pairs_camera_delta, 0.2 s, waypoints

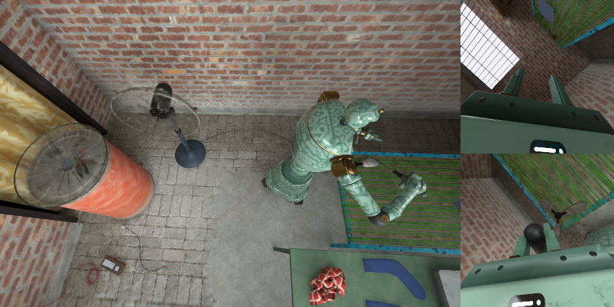R 1142 164 1311, 51 -8 86, -48 80 36, 26. L 1123 -117 1531, 94 34 1, 18 -54 82, 52. Base. Camera 2359, -4 -40 -91

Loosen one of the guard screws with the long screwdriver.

R: position x=-3 y=-28 z=+10 rotation rx=+6.8 ry=-4.5 rz=+4.9 grip=-26 | L: position x=-10 y=-10 z=-13 rotation rx=-3.6 ry=+5.5 rz=-0.1 | base forward=+0 left=+0 turn_left=+0.0
